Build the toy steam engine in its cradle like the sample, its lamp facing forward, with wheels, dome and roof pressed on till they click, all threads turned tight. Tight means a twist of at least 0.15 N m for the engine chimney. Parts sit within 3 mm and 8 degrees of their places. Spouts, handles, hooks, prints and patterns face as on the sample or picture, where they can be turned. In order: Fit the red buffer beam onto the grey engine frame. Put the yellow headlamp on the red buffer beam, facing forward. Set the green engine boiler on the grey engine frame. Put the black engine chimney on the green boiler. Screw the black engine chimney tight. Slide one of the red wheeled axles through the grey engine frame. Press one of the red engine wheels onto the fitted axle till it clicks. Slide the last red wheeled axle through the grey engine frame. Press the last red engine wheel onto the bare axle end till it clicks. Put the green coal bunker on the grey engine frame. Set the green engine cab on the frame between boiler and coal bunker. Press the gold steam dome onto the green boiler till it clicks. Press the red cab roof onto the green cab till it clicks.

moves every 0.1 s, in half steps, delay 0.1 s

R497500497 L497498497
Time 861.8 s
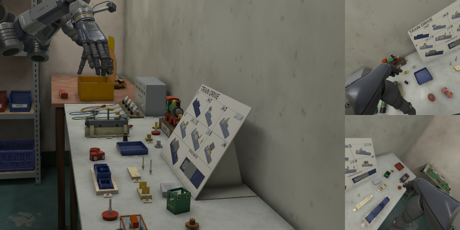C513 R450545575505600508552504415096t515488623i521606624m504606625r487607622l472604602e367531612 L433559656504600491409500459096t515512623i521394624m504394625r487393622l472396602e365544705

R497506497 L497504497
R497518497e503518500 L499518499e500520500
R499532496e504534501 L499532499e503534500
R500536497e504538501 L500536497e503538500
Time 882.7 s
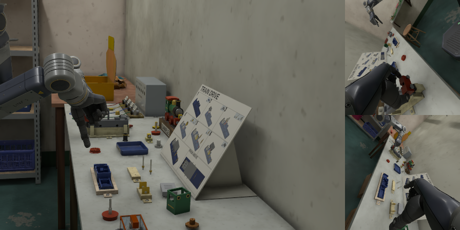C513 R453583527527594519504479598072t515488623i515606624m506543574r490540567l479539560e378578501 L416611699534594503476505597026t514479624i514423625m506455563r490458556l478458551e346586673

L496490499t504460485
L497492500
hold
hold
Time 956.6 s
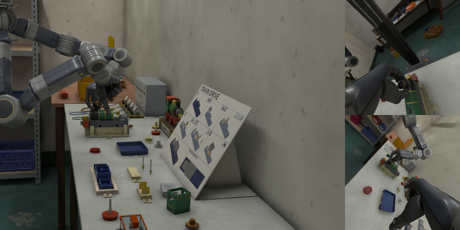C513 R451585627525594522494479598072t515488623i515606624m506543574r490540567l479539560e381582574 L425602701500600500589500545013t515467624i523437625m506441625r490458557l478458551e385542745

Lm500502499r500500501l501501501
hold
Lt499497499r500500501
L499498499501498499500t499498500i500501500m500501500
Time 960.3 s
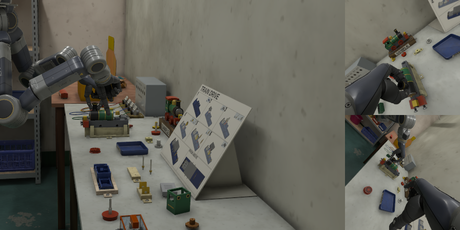C513 R451585627525594522494479598072t515488623i515606624m506543574r490540567l479539560e381582574 L424602701500600501404500473015t516469624i524440626m506439625r490460566l479461560e346579741

L497500500499610501500t499495499i499502499r500500497l501500497
L499500501499606501500m500502499r500500497
L500500503497600500500t499494498i499503499m500503499r500500497l501499498
L500500503497596500500r500500497l500500498
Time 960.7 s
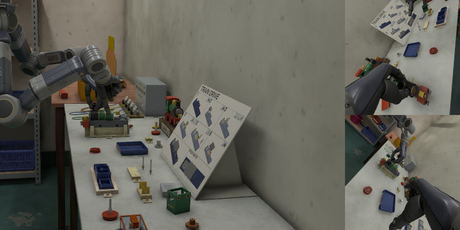C513 R451584627525594522494479598072t515488623i515606624m506543574r490540567l479539560e381582574 L424602701499600501414499551013t516468624i523440625m506440625r490460562l479461556e340567758

L500500503499596499500r500500497l500500498
L501500501499600499500l500500498
L501500501499606501500t498495499r500499497l500499498
L503500500499610501500
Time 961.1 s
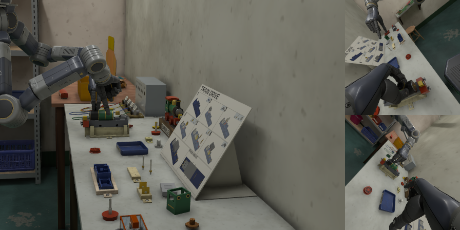C513 R450584627525594522494479598072t515488623i515606624m506543574r490540567l479539560e381582574 L424602702500600501472499596013t516467624i523440625m506440625r490460559l479460554e350556763

L501500499500610500500e603462465
L501500499500612500500r500499499l500499498
L501498499501612501500e602456443
L501498499501602501500
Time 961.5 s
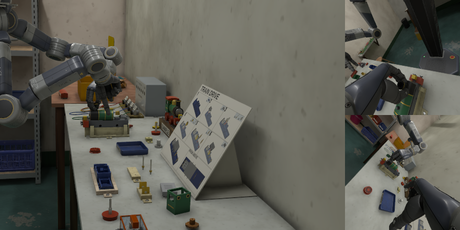C513 R451584627525594522494479598072t515488623i515606624m506543574r490540567l479539560e381582574 L425602702501600500544500590013t516467624i524439625m506439625r490459557l478459552e371549756

L501498499501586501500r499499499
L500498500501560501500e544476460
L500498500500528500500
hold
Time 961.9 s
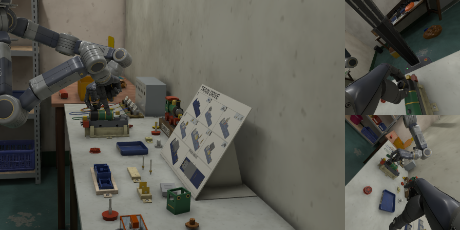C513 R451584627525594522494479598072t515488623i515606624m506543574r490540567l479539560e381582574 L425602701500600500589500546013t516467624i524439625m506439625r490458556l478459551e385542746

hold
hold
L499498499503498500500t499498499i500502499m500502499
L499498499503492500500t500499500i500501500m500501500
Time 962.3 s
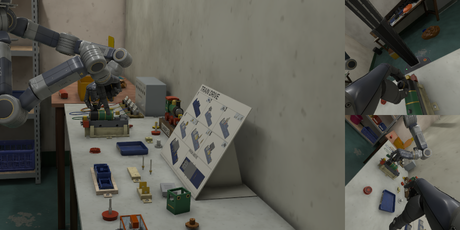C513 R451584627525594522494479598072t515488623i515606624m506543574r490540567l479539560e381582574 L425602701500600499590500543013t516467624i524439625m506439625r490458556l478459551e385542745

L500498500501472501500t500501500i500499500m500499500
L499498501501448501500t500503500i500497500m500497500
L497498500501422499500t500504500i500496500m500497500e447524543
L496498501501400499500t500503500
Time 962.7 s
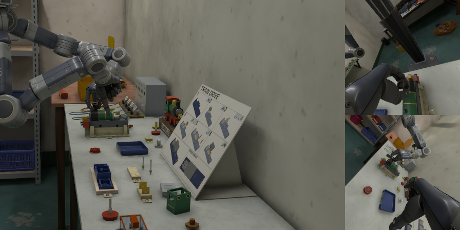C513 R451585627525594522494479598072t515488623i515606624m506543574r490540567l479539560e381582574 L425602701500600501574500568018t516469624i524437625m506436625r490458556l478459551e382544748

L496498501500390500500m500499500e408536556
L496498501499388499500t500501500m500499500r500502503l501502502
L496498499500388497500t500502501r500502506l501502505
L496496499501390499500m500499500l501502505e409530523
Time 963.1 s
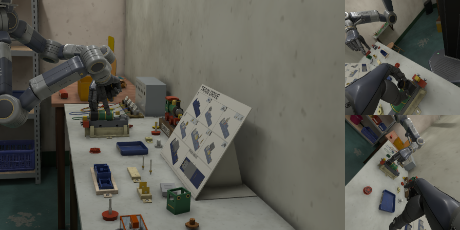C513 R451585627525594522494479598072t515488623i515606624m506543574r490540567l479539560e381582574 L425602702500600501499499600022t515471624i524434625m506434626r490459558l478460552e362552760

L497498497500398500500i500499500r500500503
L497498497499404499500r500500502l500500502
L497498497499406499500r500500502l500500502
L499498499500406500500r500500502
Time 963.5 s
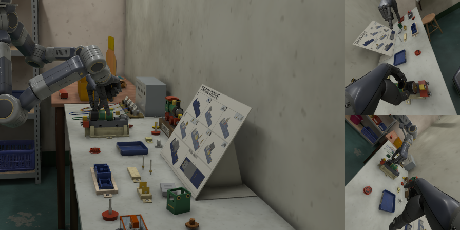C513 R451584627525594522494479598072t515488623i515606624m506543574r490540567l479539560e381582574 L424602702500600501429499571024t515473625i524433625m506433626r490460563l478461557e345558764

L499500499500404500500r500500502l501500502
L499500499501398499500r500500502
L500500500503390500500r500500502
L500500500503386500500l500500501e556552418
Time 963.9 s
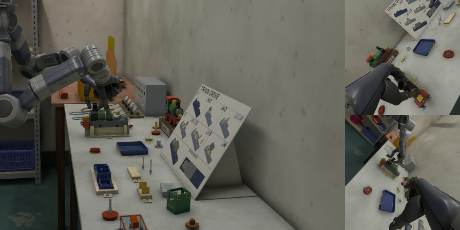C513 R450584627525594522494479598072t515488623i515606624m506543574r490540567l479539560e381582574 L424601701500600500400500503025t515473625i524433625m506433626r490460565l479461559e341570754

L499502499503392500500
L497502500503410500500e567516439
L496502501501436501500
L496500501501468501500
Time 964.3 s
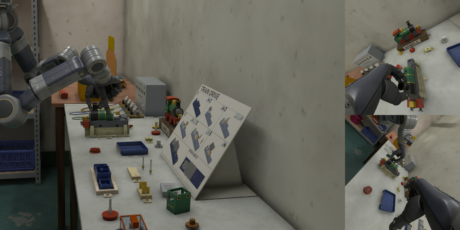C513 R451585627525594522494479598072t515488623i515606624m506543574r490540567l479539560e381582574 L425601701500600500424500435025t515473625i524433626m506433626r490460566l479461560e353579738

L496500499501490501500
L497500500
hold
hold
L499500501500506500500t500497500i500502500m500502500
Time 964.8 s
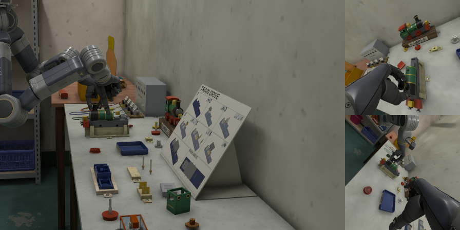C513 R451584627525594522494479598072t515488623i515606624m506543574r490540567l479539560e381582574 L424602701500600501430500428025t515473625i524433625m506433626r490460566l479461560e356579735

L499500501499514499500t500494500i500506500m500506500
L496500501499532499500
L496500501500552500500t500498499i500501499m500501499e460494536
L499500501500576500500t500495498i499500499m500500499r500500498l500500499
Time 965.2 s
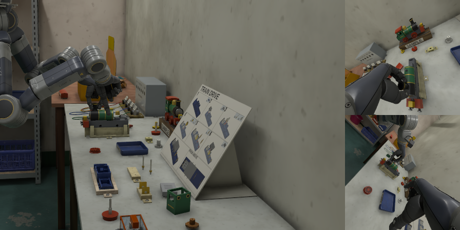C513 R451585627525594522494479598072t515488623i515606624m506543574r490540567l479539560e381582574 L425602701500600501422500438016t515469625i524438626m506438626r490460566l479461560e353579737

L499500501500594500500r500500497l501500497e442472566
L497500503500602500500t500495499i500502500m500502500
L497500503499602501500i500502500r500500497l501499497
L500500503499598501500t499496499m500502499r500500497
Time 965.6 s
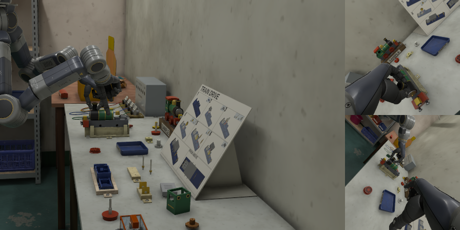C513 R450584627525594522494479598072t515488623i515606624m506543574r490540567l479539560e381582574 L424602701500600501400500500015t517468624i523438625m506438625r490460563l479461557e342573751

L500500503497596500500t498496499l500499498
L501500504497594500500r500499498l500499498
L503500503499592499500
L504500501499594499500t497496499r500499498
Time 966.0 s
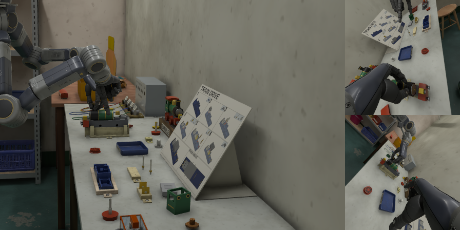C513 R451584627525594522494479598072t515488623i515606624m506543574r490540567l479539560e381582574 L424602701499600501420499561013t517467624i523439625m506438624r490460561l479460555e343559764

L504500501500600500500
L504498501500604500500
L504498499499604501500e594468471
L504498499499602501500t496497499
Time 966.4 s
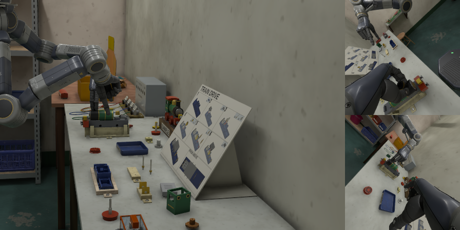C513 R450584627525594522494479598072t515488623i515606624m506543574r490540567l479539560e381582574 L424602702500600501492499600013t518466624i523439625m507437625r490459559l479459554e358552763

L503498500500604500500
L501498499500604500500e594462443
L501498496500604500500
L501498496501594501500
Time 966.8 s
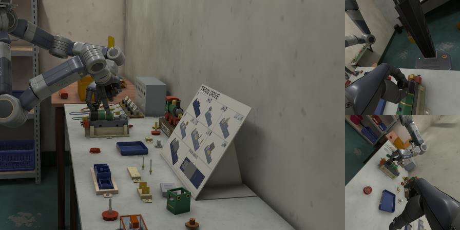C513 R451585627525594522494479598072t515488623i515606624m506543574r490540567l479539560e381582574 L425602702501600500565499576013t516466624i524438625m507436625r490459559l479459554e377544753

L500498497501578501500e553472448
L499498499501552501500
hold
L497498500500504500500t499500500
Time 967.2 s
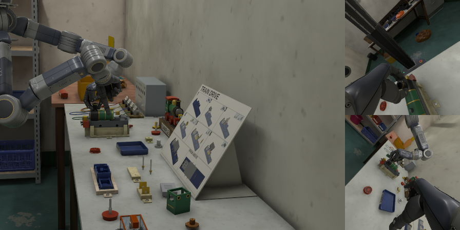C513 R451584627525594522494479598072t515488623i515606624m506543574r490540567l479539560e381582574 L425602701500600500595500532013t515466624i523439625m507436625r490459559l479459554e388539743

Li500499500r500500501
Ll500500501
Li500501500m500501500
L499498499500496500500t500499500i500501500m500499500r500500499l500500499
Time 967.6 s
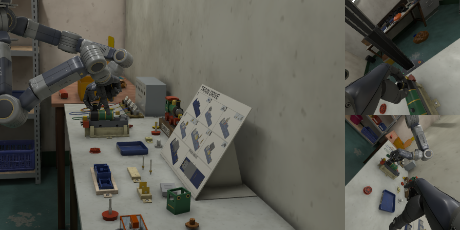C513 R451584627525594522494479598072t515488623i515606624m506543574r490540567l479539560e381582574 L425602701500600500596500527015t515467624i523438625m506436625r490459560l478459554e388539743

L497498500500480500500t500501500i500499500m500498500l500500499
L497498500500458500500t500503500i500496500m500497500
L496498501500434500500e465518536
L497500503500412500500m500499500
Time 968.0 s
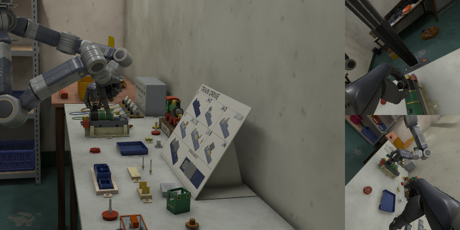C513 R451585627525594522494479598072t515488623i515606624m506543574r490540567l479539560e381582574 L425602701500600500588500548018t515468624i523436625m507434625r490459559l478459553e386541745

L497498503500402500500t500502500m500501500r500500501l501500501e428530558
L496498501500398500500t500502500i500499500m500501500r500500502l501501503
L494498500500396500500t500503500l501502503e409534548
L496498501500396500500r500500502l500502503
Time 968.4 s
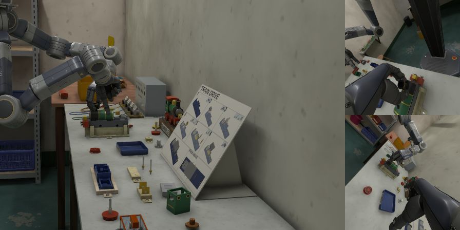C513 R451585627525594522494479598072t515488623i515606624m506543574r490540567l479539560e381582574 L425602702500600501530499595022t515471624i523435625m507434625r490459560l479460555e371547757

L497498500500398500500i500499500m500499500r500500502l500501502e409528531
L496498499500398497500l500500502
L496498499500400500500r500500502e425530509
L497498497500404500500r500500502l500500502e440548487
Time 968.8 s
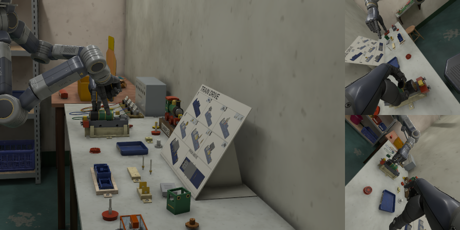C513 R451584627525594522494479598072t515488623i515606624m506543574r490540567l479539560e381582574 L424602702500600501454499589024t515473624i523434625m507433625r490459563l479461558e351553765

L497500497500406500500
L499500496500404500500r500500502
L500498497501404499500
L500498500501400499500r500501501
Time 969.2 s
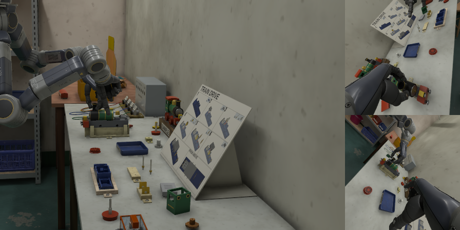C513 R451584627525594522494479598072t515488623i515606624m506543574r490540567l479539560e381582574 L424602701500600500407500536024t515473624i523433625m507433625r490459565l478462560e340564760

L499500501500396500500
L499502501501396501500
L499502499503400503500e569528431
L497502497503414503500
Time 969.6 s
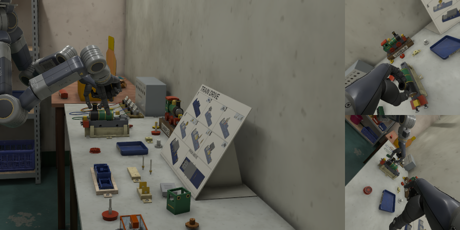C513 R451584627525594522494479598072t515488623i515606624m506543574r490540567l479539560e381582574 L425601701500600499408500460024t515473624i523433625m507433625r490460566l478462560e345578744

L497502500503436500500
L496502501501468501500
L496500501501492501500
hold
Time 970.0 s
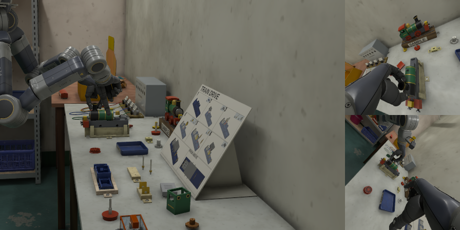C513 R451585627525594522494479598072t515488623i515606624m506543574r490540567l479539560e381582574 L425602701500600500430500428024t515473624i523433625m507433625r490460566l478462560e355580735

L497500500
hold
Lm500502500
L497498500500504500500t500497500i500504500m500505500
L497498500500510500500
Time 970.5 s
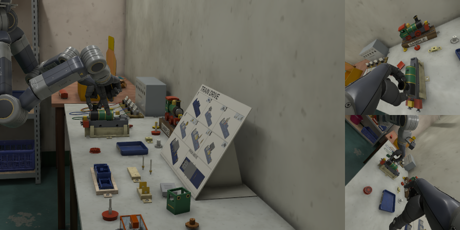C513 R451585627525594522494479598072t515488623i515606624m506543574r490540567l479539560e381582574 L424602701500600501430500429024t515473624i523433625m507433625r490460566l478462560e355579735

L497500500500526500500t500497500m500505500e482498519
L499502501499546501500t500497500i500504500
L497500503499568501500e450490546
L497500503499588499500t500501500i500499500
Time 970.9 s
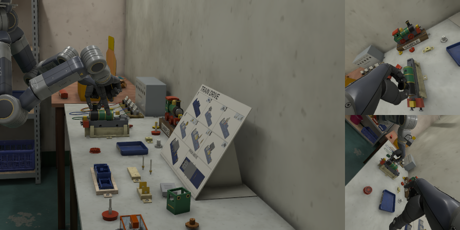C513 R451585627525594522494479598072t515488623i515606624m506543574r490540567l479539560e381582574 L425602701499600500417500444016t515469624i524438625m506439625r490460566l478462560e351579738

L497500503499600499500t500497499i500500499m500502499r500500499l501499499e445464572
L497502500500602500500t499496499r500500497l501500497
L497502500500602500500t500495499i500502500m500502499l501500497
L499500501497600500500r500500497l500500497
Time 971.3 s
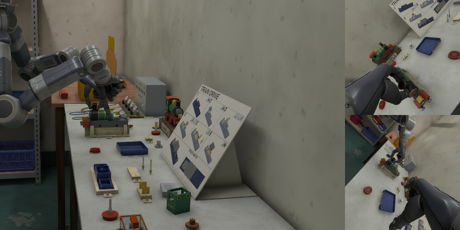C513 R450585627525594522494479598072t515488623i515606624m506543574r490540567l479539560e381582574 L424602701499600501400499504015t516469624i524438625m506441625r490460565l479461559e341572753

L499500501497596500500r500500497
L499500501499594501500t499498499l500499498
L500500500499596501500i499503499r499499498
L500500500497600500500l500499499
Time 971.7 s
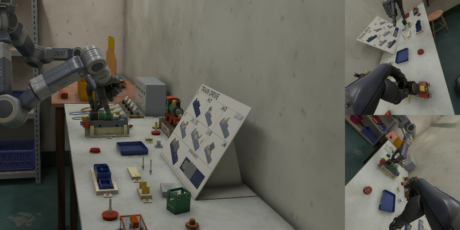C513 R451584627525594522494479598072t515488623i515606624m506543574r490540567l479539560e381582574 L424602702500600501436499577013t516468624i524438625m506441625r491460561l479461555e345557764

L499500499499602499500
L499500499500604500500t500497500i500501500r500499499l500499499e593468473
L500500497500604500500
L501500499500602500500e597462454
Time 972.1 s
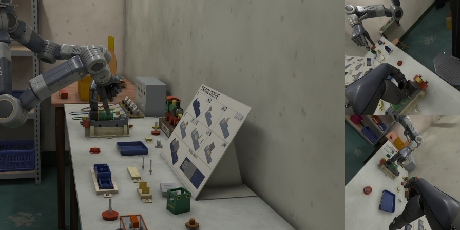C513 R451584627525594522494479598072t515488623i515606624m506543574r490540567l479539560e381582574 L425602702500600500508500600014t516469624i523439625m506441624r490459560l478460554e362551761

L499500499500602500500t499497499i500502499
L499500499500604500500
L499500499500596500500e570466442
L499498499500580500500t499496499i499503499m500502500
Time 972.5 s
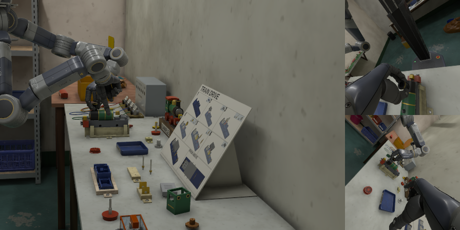C513 R451585627525594522494479598072t515488623i515606624m506543574r490540567l479539560e381582574 L425602701500600499576500565014t516468624i524438625m506441624r490459559l478459554e381544750

L499498501500556500500
L499498501501526499500
hold
L499500501500500500500
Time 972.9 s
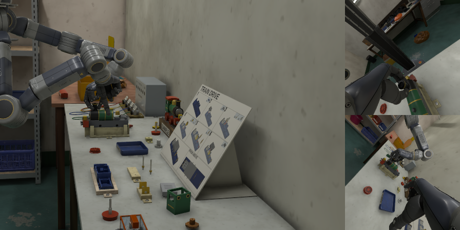C513 R451585627525594522494479598072t515488623i515606624m506543574r490540567l479539560e381582574 L425602701500600499596501528013t516468624i523438625m506441625r490459559l478459554e388540742

hold
hold
hold
L499500501501498499500t500498500i500502500m500501500
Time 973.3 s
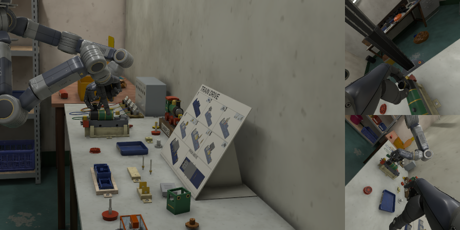C513 R451585627525594522494479598072t515488623i515606624m506543574r490540567l479539560e381582574 L425602701500600500596501527013t516468624i523438625m506441625r490459559l478459554e388540742

L499500501501492499500t500499500i500501500m500501500
L499500501500472500500t500502500i500499500m500499500
L499500501499450499500t500503500i500497500m500497500e475510529
L497498503499422499500t500504500
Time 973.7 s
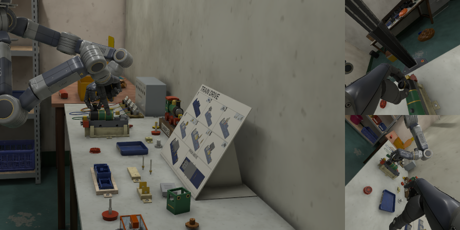C513 R451585627525594522494479598072t515488623i515606624m506543574r490540567l479539560e381582574 L425602701500600500591500541016t516469624i524437625m507439626r490459559l478459554e387541744

L496498504500400500500t500502500e432530559
L496498501500392500500i500500499
L496498501500390500500i500501500e406538554
L496498501499390499500m500500499
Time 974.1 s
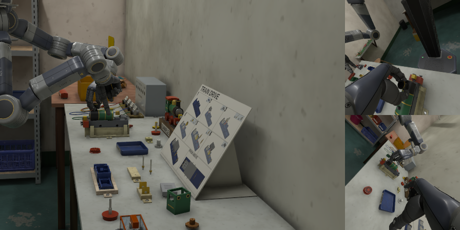C513 R451585627525594522494479598072t515488623i515606624m506543574r490540567l479539560e381582574 L425602702500600501538499592020t516471624i524435625m507437626r490459559l478459554e373547756

L497498500500392500500e403532534
L496498499500396500500
L496498499500402500500
L497498497499406499500
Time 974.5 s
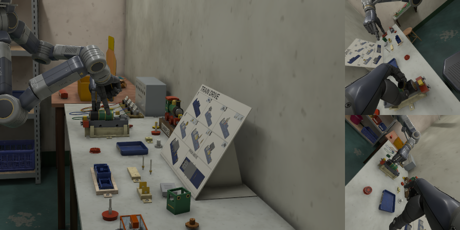C513 R450584627525594522494479598072t515488623i515606624m506543574r490540567l479539560e381582574 L424602702500600501459499591020t516471624i524435625m507436625r490459559l478459554e352554764

L500498497499410499500
L499498499500410500500m500499500
L499500499500408500500t500501500i500499500m500497500r500500502l500501502
L499500499500404500500l500501504
